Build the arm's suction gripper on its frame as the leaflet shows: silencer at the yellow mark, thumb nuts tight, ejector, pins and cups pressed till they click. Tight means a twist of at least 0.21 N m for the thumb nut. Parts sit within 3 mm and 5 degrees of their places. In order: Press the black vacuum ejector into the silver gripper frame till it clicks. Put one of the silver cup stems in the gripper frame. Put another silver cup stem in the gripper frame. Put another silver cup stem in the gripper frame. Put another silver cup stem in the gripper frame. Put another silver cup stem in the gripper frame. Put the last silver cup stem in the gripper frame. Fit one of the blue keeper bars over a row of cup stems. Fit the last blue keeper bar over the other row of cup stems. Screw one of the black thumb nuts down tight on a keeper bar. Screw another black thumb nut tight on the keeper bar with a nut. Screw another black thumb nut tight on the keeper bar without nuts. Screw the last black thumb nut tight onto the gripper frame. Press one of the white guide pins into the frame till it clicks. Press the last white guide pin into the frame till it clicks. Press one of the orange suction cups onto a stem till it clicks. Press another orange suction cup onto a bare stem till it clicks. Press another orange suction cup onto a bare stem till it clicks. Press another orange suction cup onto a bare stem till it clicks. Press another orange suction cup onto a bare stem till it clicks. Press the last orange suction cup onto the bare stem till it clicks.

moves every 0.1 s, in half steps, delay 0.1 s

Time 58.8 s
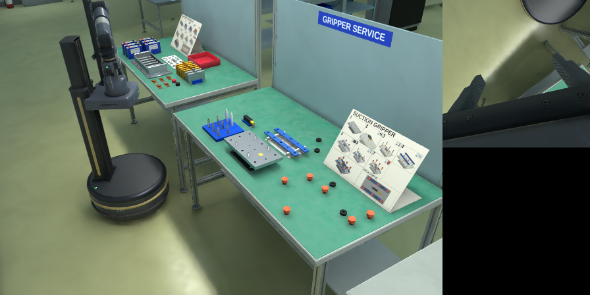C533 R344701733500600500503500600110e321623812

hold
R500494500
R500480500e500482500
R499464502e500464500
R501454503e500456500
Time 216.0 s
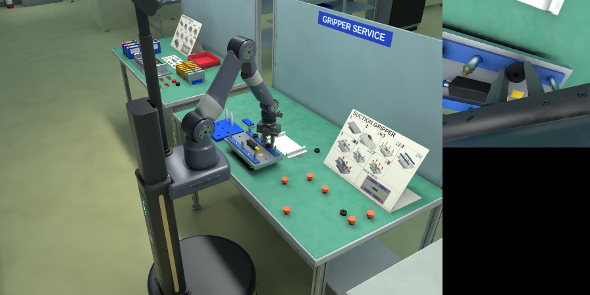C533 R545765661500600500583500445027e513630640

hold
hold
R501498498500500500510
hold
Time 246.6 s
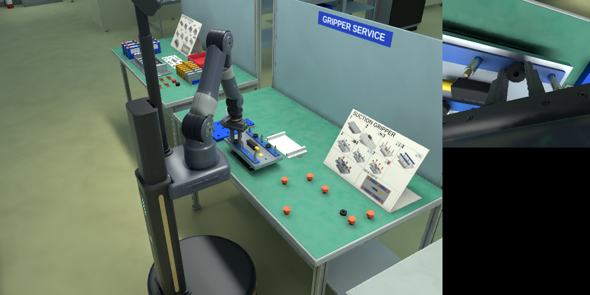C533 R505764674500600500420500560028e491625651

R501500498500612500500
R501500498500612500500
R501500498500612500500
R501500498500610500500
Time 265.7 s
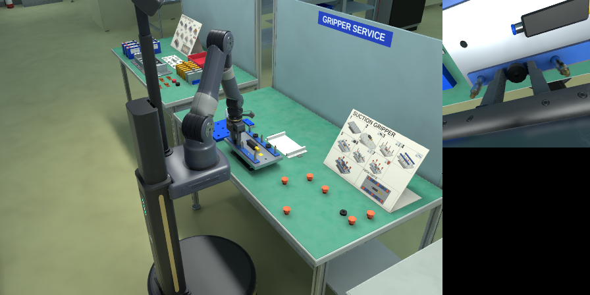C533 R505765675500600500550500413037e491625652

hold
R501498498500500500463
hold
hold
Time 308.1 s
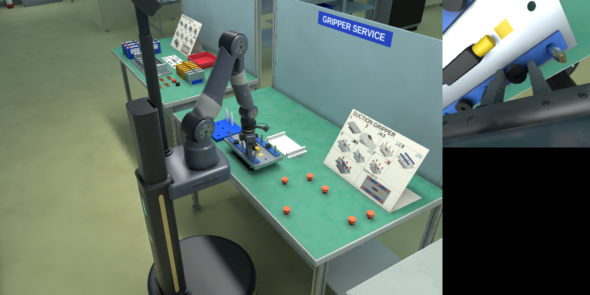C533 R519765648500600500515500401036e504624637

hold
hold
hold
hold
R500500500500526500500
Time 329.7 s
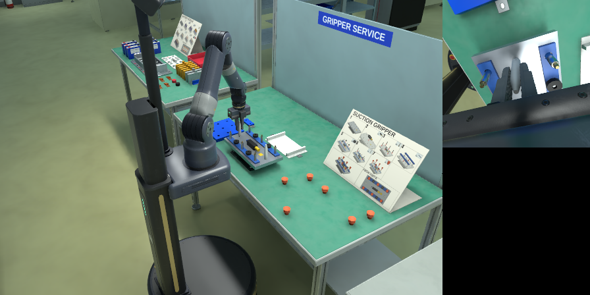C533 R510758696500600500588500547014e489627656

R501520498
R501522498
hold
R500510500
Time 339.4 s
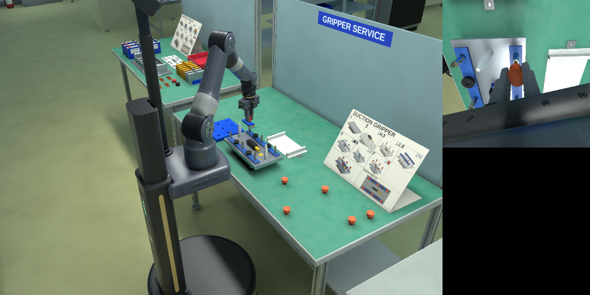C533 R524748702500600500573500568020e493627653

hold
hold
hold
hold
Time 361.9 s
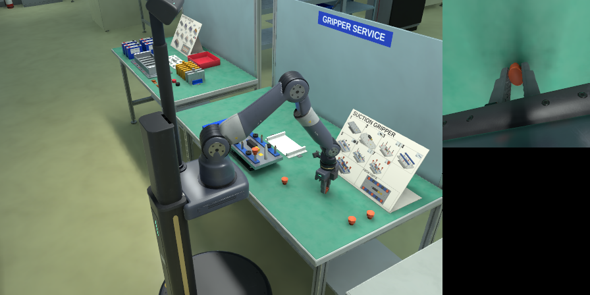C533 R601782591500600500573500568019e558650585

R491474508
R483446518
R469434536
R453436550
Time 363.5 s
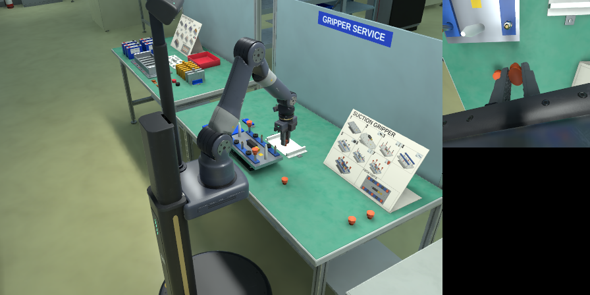C533 R560745639501600500573500568019e519621603

R458506549
R476520528
R490522511
R497516501
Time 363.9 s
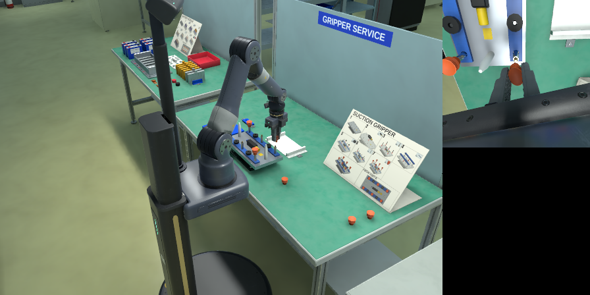C533 R552747648500600500573500568019e515622609

R499508497
hold
hold
hold
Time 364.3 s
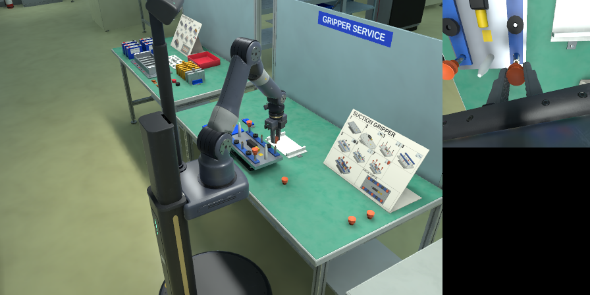C533 R552748648500600500573500568024e516623610

R501498498
hold
hold
R501498496
hold
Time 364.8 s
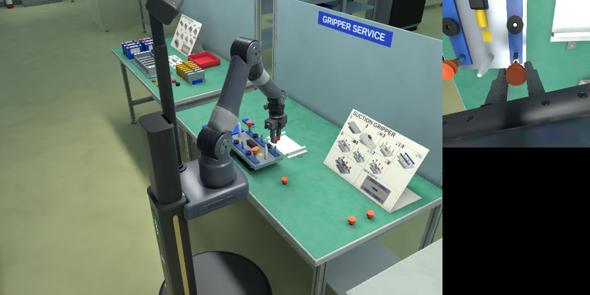C533 R552748648500600500573500568028e516623610

hold
hold
R500508500
R500518500
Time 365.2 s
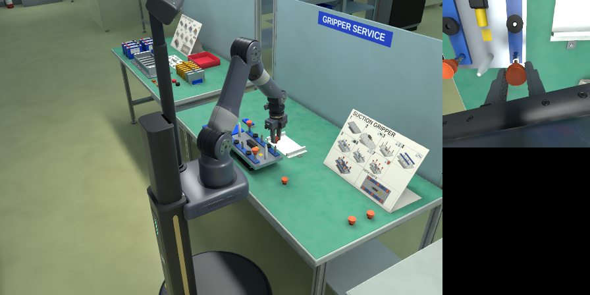C533 R552748648500600500573500568028e516623610

R498520499
R499520497
R499520497
R501518498
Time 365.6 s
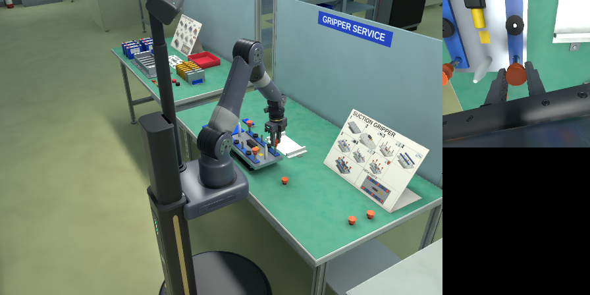C533 R552753648500600500573500568029e518625612

R501516498
R501518498
R501514498
R501506498
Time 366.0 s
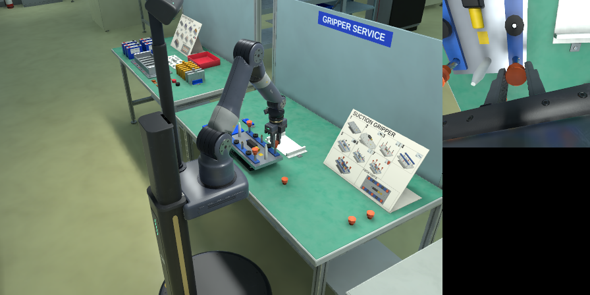C533 R552754648501600501573499568029e519626613

R501500498
R501494498
hold
hold
R501494498499500502517
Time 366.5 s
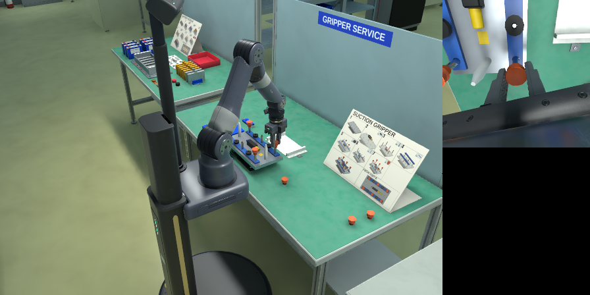C533 R552754648501600501573499568029e519625613

hold
R499494497
hold
hold
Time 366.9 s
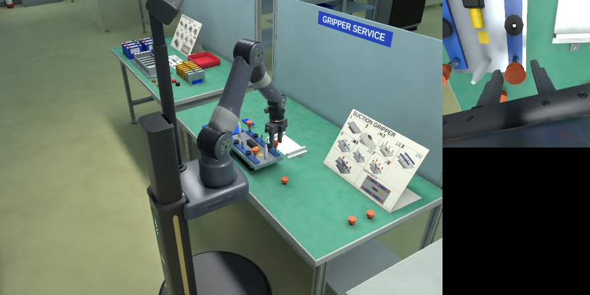C533 R552753648500600501573500568046e519625613

hold
hold
R499500497
hold
R498500499
R498500499
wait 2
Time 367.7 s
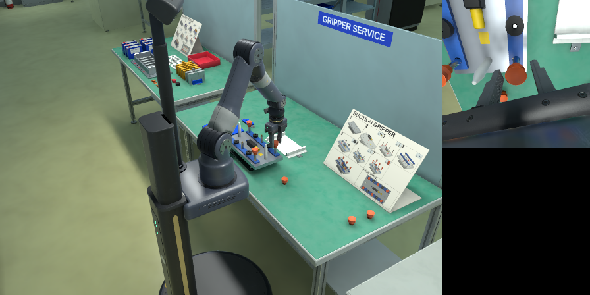C533 R552754648500600500573500568046e519625613

R510474484
R524452468
R544454445
R560470430498500499500
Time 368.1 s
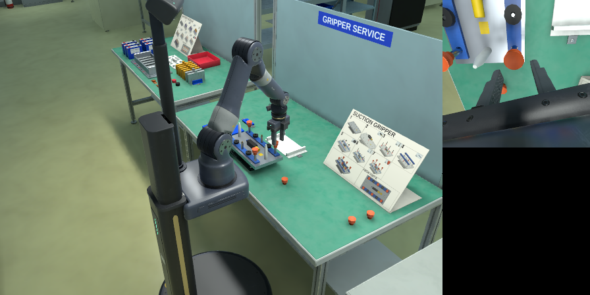C533 R554749645500600500573500568046e517623609

R568486420
R568496420
R568504420
R570508420
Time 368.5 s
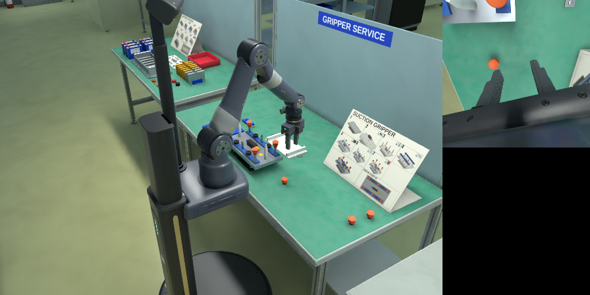C533 R570745627500600500573500568046e522621600

R570510420
R568514418
R568516420
R567516422
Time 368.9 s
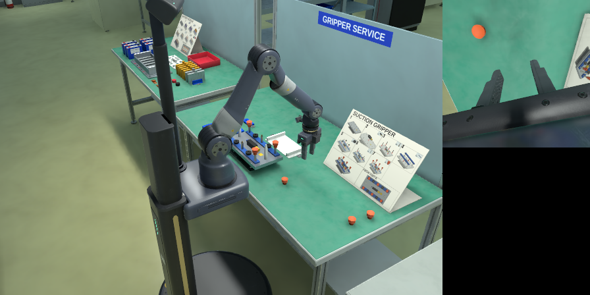C533 R585748609500600500573500568046e531624592

R567518422
R567518422
R567520422
R568520420
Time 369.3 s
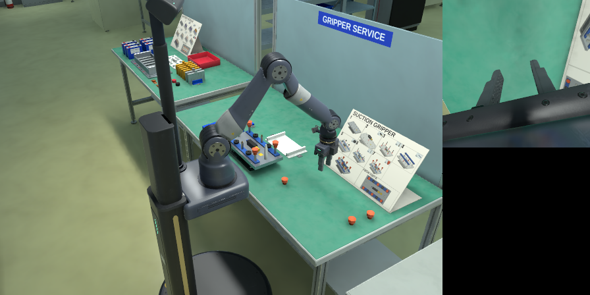C533 R600752592500600500573500568046e541630585

R567522422
R565522421
R567524422
R567526422
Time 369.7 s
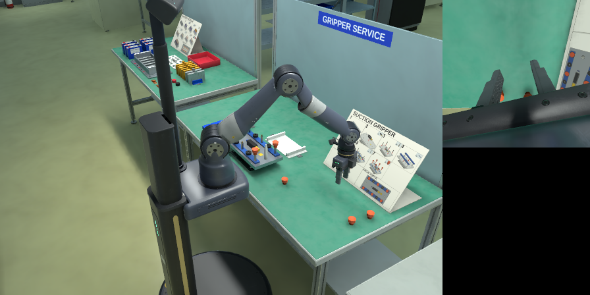C533 R613756577499600500573500568046e551639576

R565528423
R563530427
R563536428
R557540433
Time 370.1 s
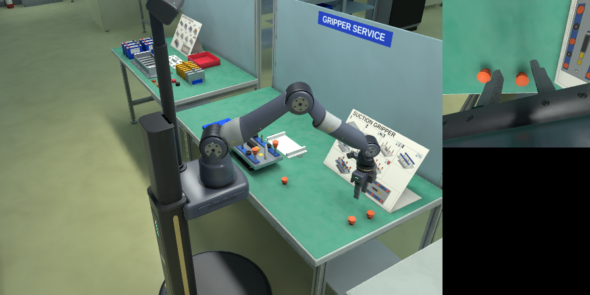C533 R630764558499600500573501568046e561653567

R541540449
R522538472
R508528490
R501516498
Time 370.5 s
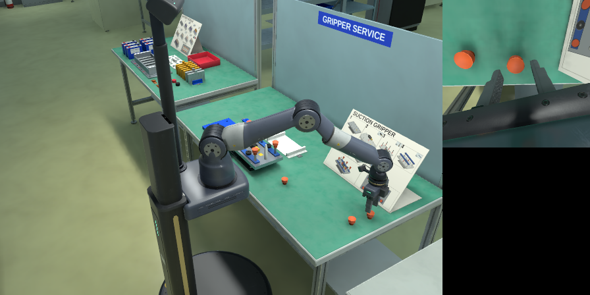C533 R637773548499600500573501568046e567667561

hold
hold
hold
hold
hold
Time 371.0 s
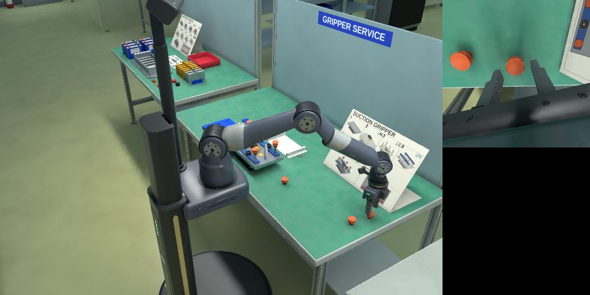C533 R638774548500600500573500568046e567669561

hold
R497496501
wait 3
R498516499
R497532497
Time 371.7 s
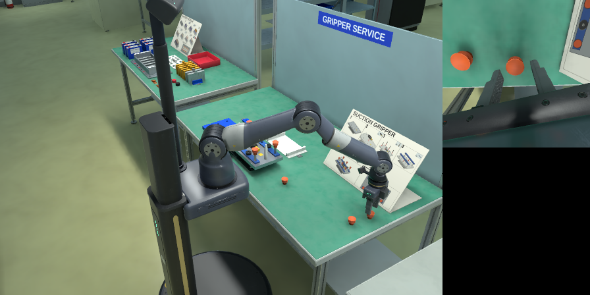C533 R637774548500600500573500568046e567669561

R497538497
R496530499
R497518501
R498504499
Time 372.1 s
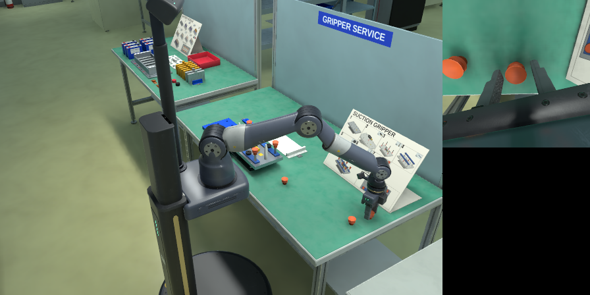C533 R637780548500600500573500568046e569673560

R498498499
hold
R497498501500500500460
R497498501500500500460
R498498499500500500460
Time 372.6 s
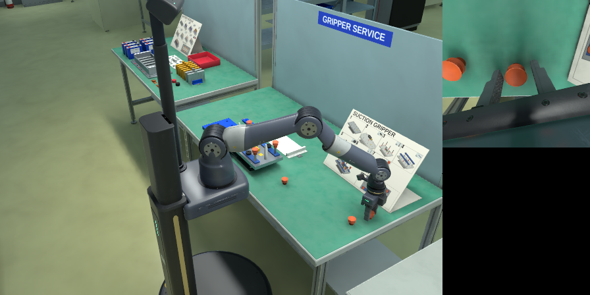C533 R637782548500600500573500568046e569674560

R498498499500500500465
hold
hold
hold
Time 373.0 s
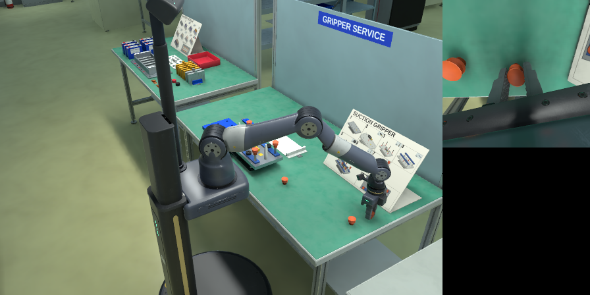C533 R637782548500600500573501568024e569674560

hold
hold
R490468509
R480438523
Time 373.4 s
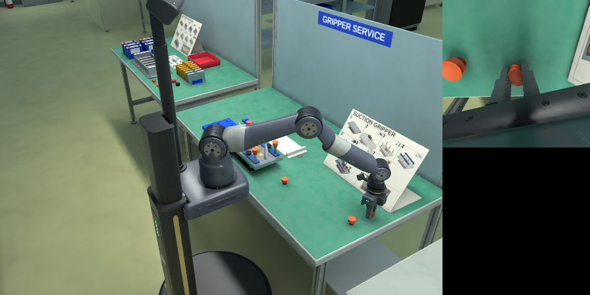C533 R637782548499600500573501568018e569674560

R464428545
R448436565
R439444574
R435454577502500501500
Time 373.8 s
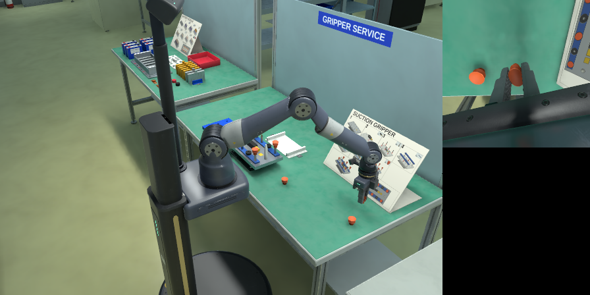C533 R629767559500600499573500568018e563658566

R432460582
R431466584
R432470582
R431472584
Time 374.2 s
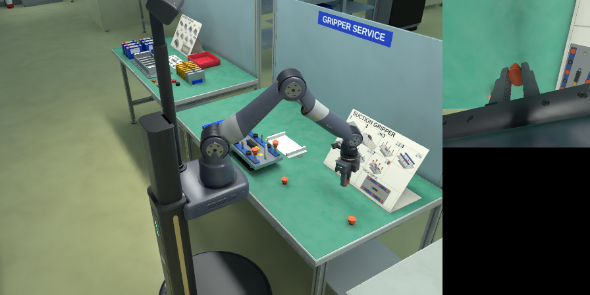C533 R614759577500600500573500568018e554643575

R433474583
R433476583
R432478582
R431480584
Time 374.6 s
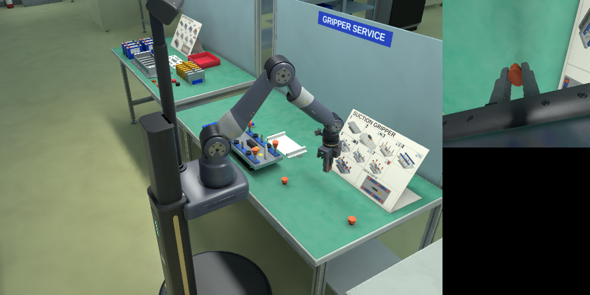C533 R600754596500600500573500568018e544633585

R432480582
R432482582
R433482583
R433482583
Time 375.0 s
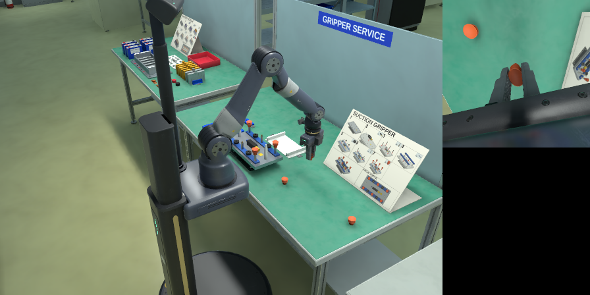C533 R585750615500600500573500568018e534627594

R432482582
R431482584
R433484585
R432486582
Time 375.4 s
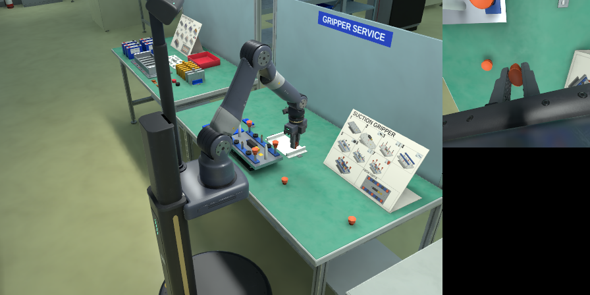C533 R572746631500600500573500568019e525623602

R432486582
R431486584
R432490587
R433494583
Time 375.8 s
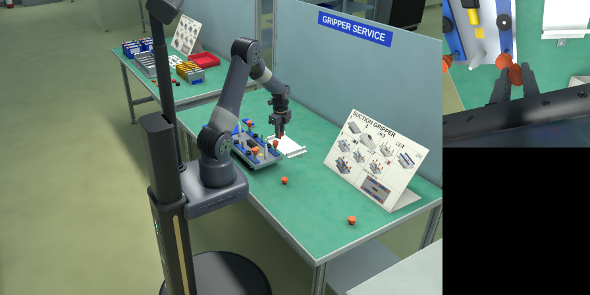C533 R555743653500600500573500568019e516622609

R433498583
R434504581
R449516563
R465524541
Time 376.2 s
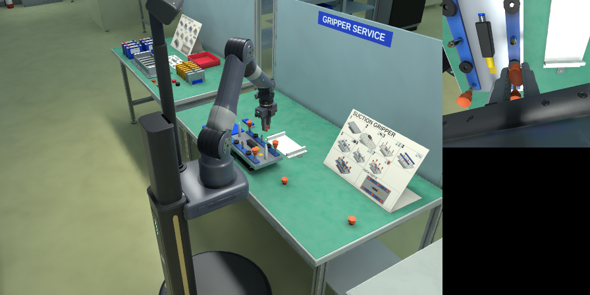C533 R541744671500600500573500568019e510625618

R483522519
R496516505
R501508498
hold
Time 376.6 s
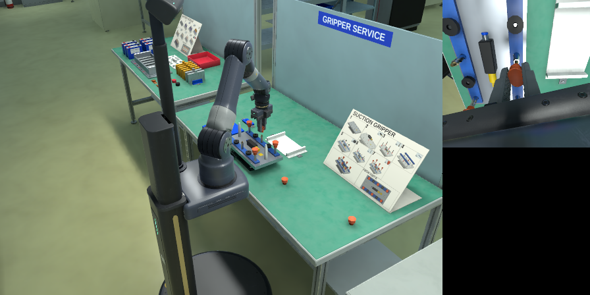C533 R538748675500600500573500568020e509628624

hold
hold
hold
hold
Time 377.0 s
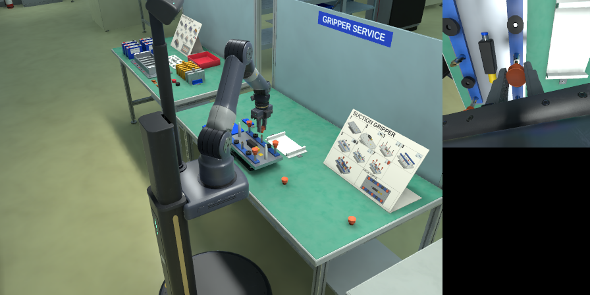C533 R538749675500600500573500568026e509628624

R501498496
hold
R501500496
hold
hold
